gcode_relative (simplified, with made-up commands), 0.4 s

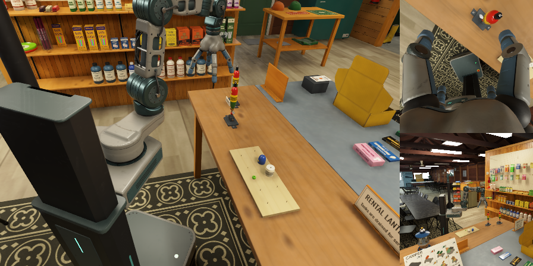R 536 -165 1081, 0 0 -100, -90 -44 0, 160, tips 0 -93 157, 93 0 157, 0 94 158, -93 0 157. Base. Camera -453 -452 1505, 76 25 -60, 33 -94 2

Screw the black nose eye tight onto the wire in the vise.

G91 G1 X-0.6 Y1.0 Z0.8 A-0.1 B-0.1 C0.2 S160.4
